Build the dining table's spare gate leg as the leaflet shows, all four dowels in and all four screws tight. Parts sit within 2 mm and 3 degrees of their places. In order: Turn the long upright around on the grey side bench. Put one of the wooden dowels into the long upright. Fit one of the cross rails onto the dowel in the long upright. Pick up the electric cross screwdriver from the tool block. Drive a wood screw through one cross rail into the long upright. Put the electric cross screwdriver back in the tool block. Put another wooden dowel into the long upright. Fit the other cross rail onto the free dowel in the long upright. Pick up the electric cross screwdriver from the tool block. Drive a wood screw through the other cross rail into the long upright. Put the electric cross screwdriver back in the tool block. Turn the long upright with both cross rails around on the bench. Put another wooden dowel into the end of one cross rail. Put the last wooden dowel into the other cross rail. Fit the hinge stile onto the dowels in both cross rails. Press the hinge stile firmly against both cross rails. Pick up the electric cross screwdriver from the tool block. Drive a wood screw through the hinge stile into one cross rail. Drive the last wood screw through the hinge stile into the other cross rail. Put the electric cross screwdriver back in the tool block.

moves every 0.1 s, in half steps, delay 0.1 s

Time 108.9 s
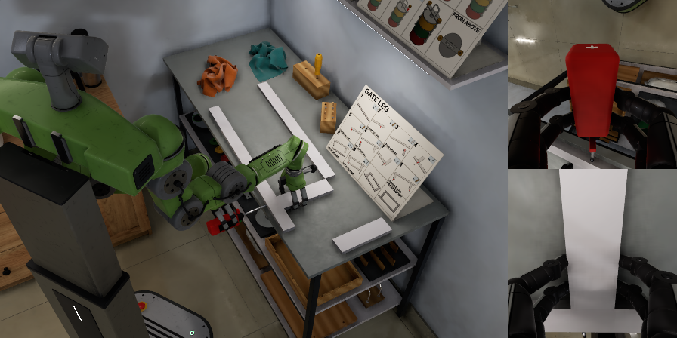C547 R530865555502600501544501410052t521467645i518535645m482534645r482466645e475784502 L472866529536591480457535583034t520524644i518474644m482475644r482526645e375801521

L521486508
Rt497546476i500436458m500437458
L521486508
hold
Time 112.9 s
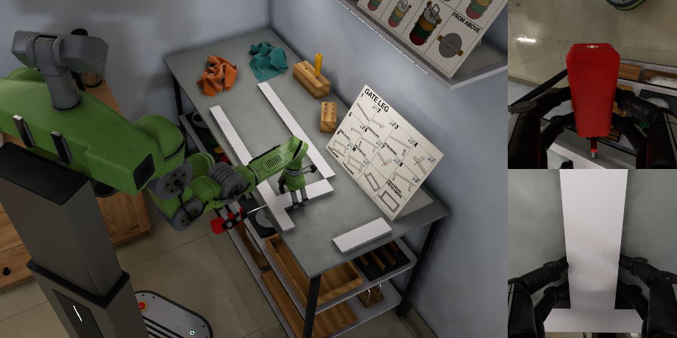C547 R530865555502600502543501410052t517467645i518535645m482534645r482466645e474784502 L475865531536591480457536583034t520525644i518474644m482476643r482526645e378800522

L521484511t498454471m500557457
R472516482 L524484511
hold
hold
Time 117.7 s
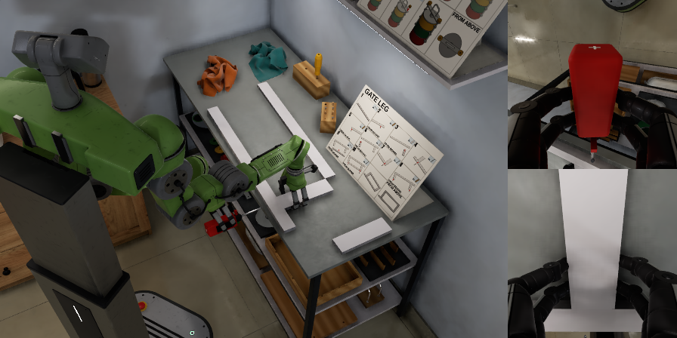C547 R530865555500600500545500411053t517467644i518536645m482535645r482466645e475783503 L470865528537591481458534584034t519526645i518476643m482476643r482527645e371800520

R497494476 L473428489
R500496465 L478414491
R509494454 L489398494
R513496447 L496398496
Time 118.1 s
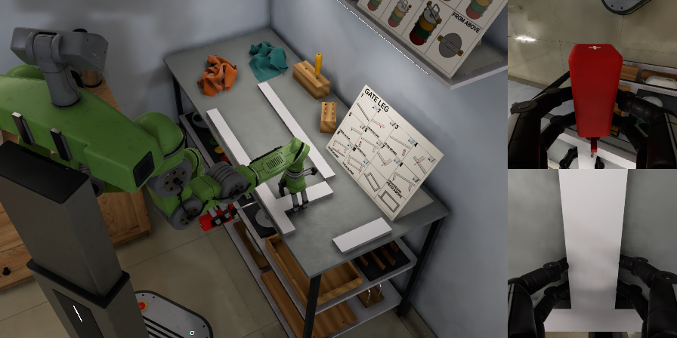C547 R530865551500600500545500411053t517467644i518536645m482535645r482466645e474783500 L466853526538591482458535584034t519526644i518476643m482476643r482527645e367797519

R517496445 L499410499
R517496445 L499432499
R518496443499498499500 L497458500
R518496443 L497482500
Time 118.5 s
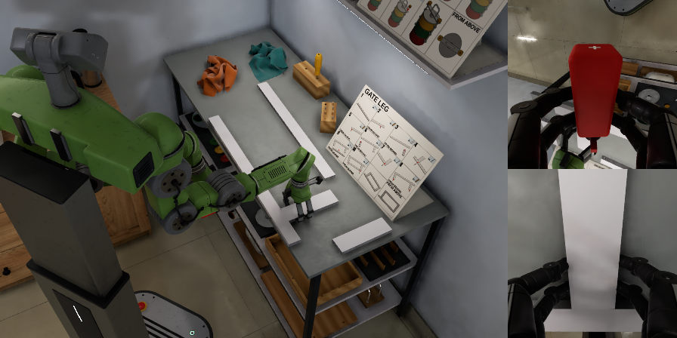C547 R534865540500600501545500411053t517467644i518535645m482535645r482466645e473784494 L466835526537591482458534584034t519526644i518476643m482476643r482527645e368792519

R516494444
R515496445
R515496448
R516496452
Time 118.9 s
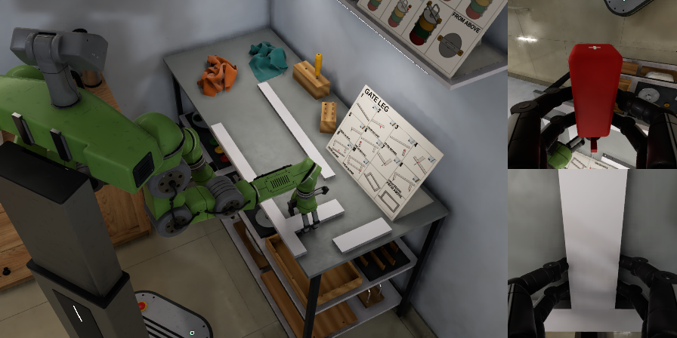C547 R538865526500600500546500411053t517467644i518535645m482535645r482466645e473785487 L466833526537591481458534584034t519526644i518476643m482476643r482527645e369791519

R510496464
R505498476t502536485i499447474m499447473r499552474
R502496487t501513497i500479496m500479496r500520496
Rt500499500i500500501m500500501r500500501
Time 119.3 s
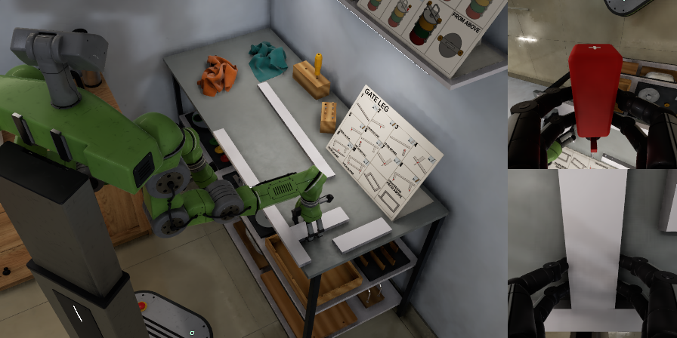C547 R541865520500600500546500411053t518467644i518536645m482535645r482466645e473786485 L466833526537591481458534584034t519526644i518476643m482476643r482527645e369791519

Rt499499500i500501500m500501500r500499500
Rt499499500i500501500m500501500r500499500
R497498500500498500500t499499499i500501499m500501499r500499499
Rt500495500i500504500m500504500r500495500
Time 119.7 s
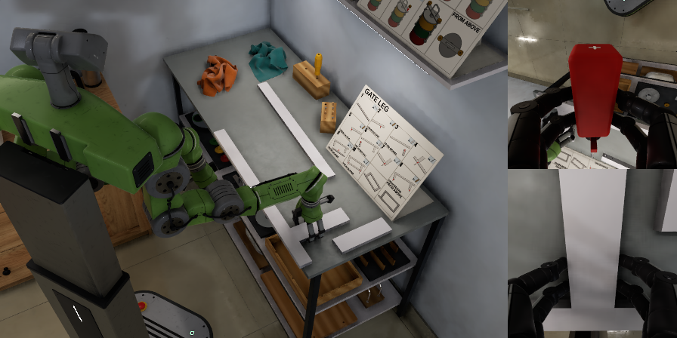C547 R541865520501600500546500411058t517464645i518538646m482537646r482463646e473785485 L466833526537591481458534584034t519526644i518476643m482476643r482527645e369791519

R496498498500500500500t501488501i500510500m500511500r500489500
Rt502490502m500509501r500490501
Ri500505500r500494500
Rt501499501r500498500
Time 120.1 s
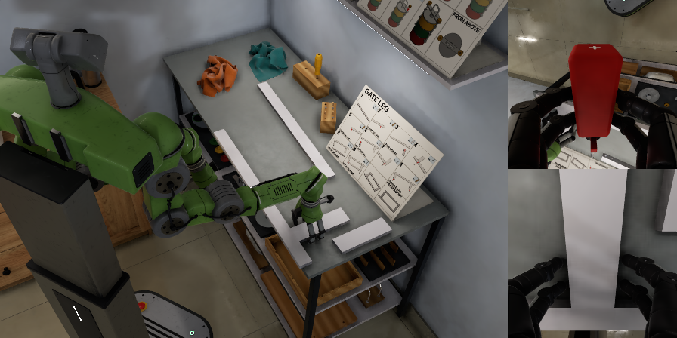C547 R541865520500600500546500411078t518453646i518547646m482546647r482454646e473785485 L466833526537591481458534584034t519526644i518476643m482476643r482527645e369791519

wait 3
R497496500
R497486500
R497472500t500497500i500502500m500502500r500498500 Lt500453471i499558456m499557455r499439453
R499456499t500494500i500506500m500506500r500494500 Li499558455m499557454r499439452
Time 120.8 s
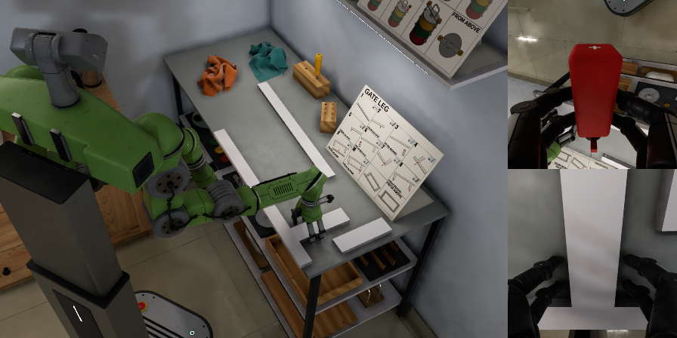C547 R541863520500600500546500411078t518453647i518547646m482547647r482453646e473785485 L466833526537591481458534584034t519526644i518476643m482476643r482527645e369791519

R499442499 Li499558455m499557454r499439452
R497428500
R497418500 Li499558455m499557454r499439452
R497414500 Li499558455m499557454r499439452
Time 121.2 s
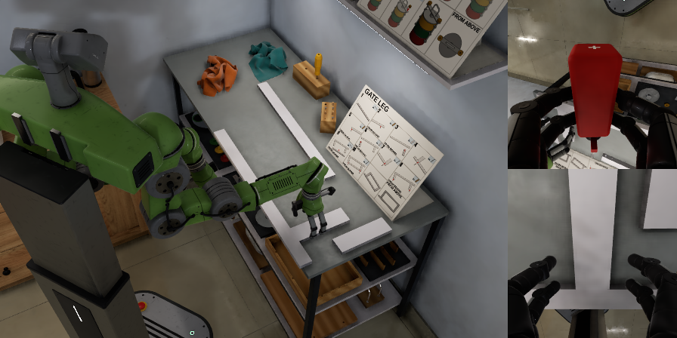C547 R541850520501600500546500411089t518448647i518553646m482553647r482447646e471779485 L466833526537591481458534584034t519526645i518475643m482477643r482527645e369791519

R499416499e504470502 Li499558455m499557454r499439452
R497428500e504478502 Li499558455m499557454r499439452
R497444500e506486503 Li499558455m499557454r499439452
R497468500 Li499558455m499557454r499439452
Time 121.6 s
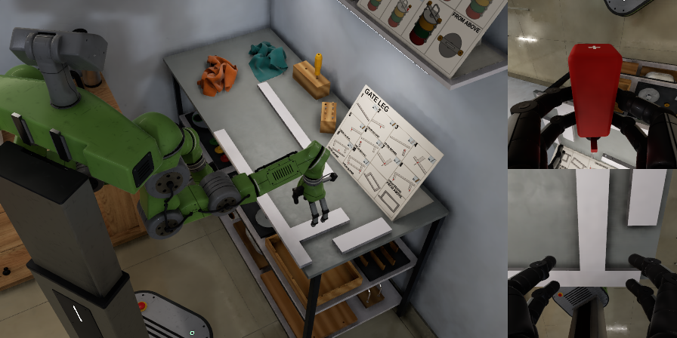C547 R541836520501600500546500411090t518447647i518553646m482553647r482447646e471775485 L466833526537591481458534584034t519526645i518475643m482477643r482527645e369791519

Li499558455m499557454r499439452
Li499558455m499557454r499439452
Li499558455m499557454r499439452
Li499558455m499557454r499439452
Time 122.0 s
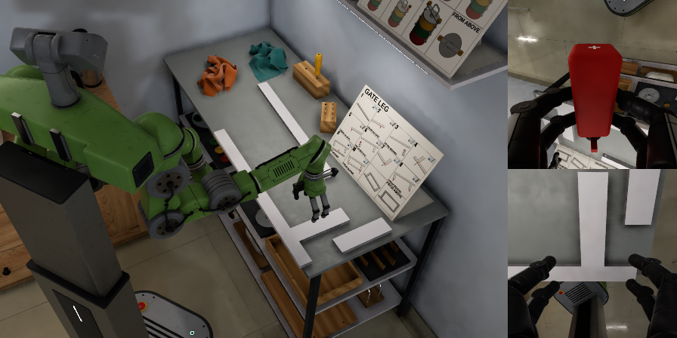C547 R541832520500600500546500411090t518447647i518553646m482553647r482447646e472774485 L466833526537591481458534584034t519526645i518475643m482477643r482527645e369791519

Li499558455m499557454r499439452
Li499558455m499557454r499439452 B501501498
Li499558455m499557454r499439452 B504503491
Li499558455m499557454r499439452 B509507481
R497498500 Li499558455m499557454r499439452 B515511470
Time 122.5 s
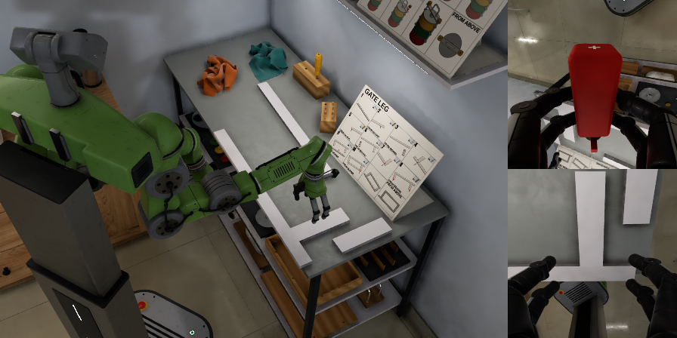C547 R542832517500600500544500410090t518447647i518553646m482553647r482447646e472774485 L467833525537591481460534585034t519526645i518475643m482477643r482527645e369791522

Li499558455m499557454r499439452 B520514461
Li499558455m499557454r499439452 B524517452
Li499558455m499557454r499439453 B528520444
Li499558455m499557454r499439453 B532522436
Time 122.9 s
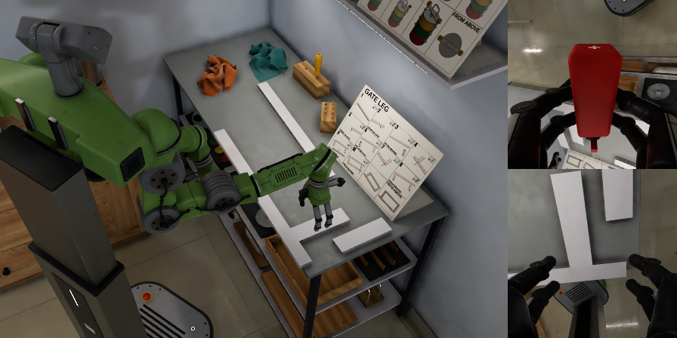C547 R544832510500600500534500406090t518447647i518553646m482553647r482447646e471774485 L471833526534591476470534589034t519526645i518475643m482477643r482527645e373791531

Li499558455m499557454r499439453 B535524430
Li499558455m499557453r499439452 B537525425
Li499558455m499557453r499439452 B540527420
Li499558455m499557454r499439453 B542528417
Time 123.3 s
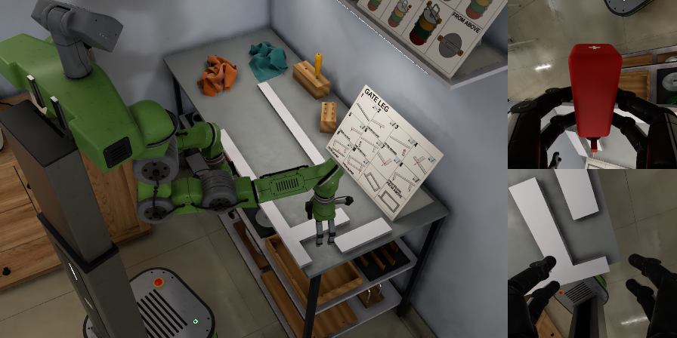C547 R547832492500600500510500401090t518447647i518553646m482553647r482447646e470774485 L480833525528591469491534594034t519526645i518476643m482477643r482527645e387791555

Li499558455m499557454r499439453 B542528416
Li499558455m499557453r499439452 B542528417
Li499558455m499557453r499439452 B542528418
Li499558455m499557453r499439452 B540527420
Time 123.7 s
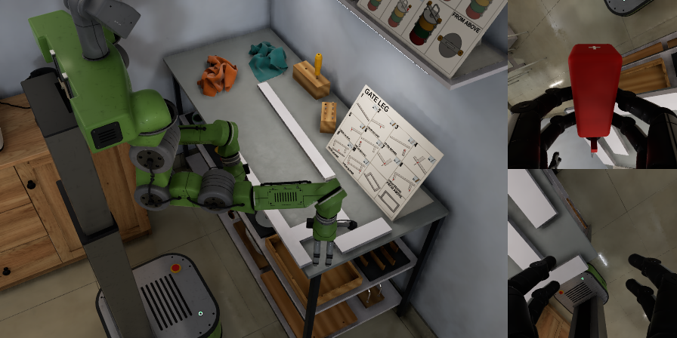C547 R546832474500600500486500401090t518447647i518553646m482553647r482447646e470774486 L488833523519591463514534593034t519526645i518476643m482477643r482527645e406791573

Li499558455m499557453r499439452 B538525424
Li499558455m499557453r499439452 B536524429
Li499558455m499557453r499439452 B532522436
Li499558455m499557453r499439452 B528520443
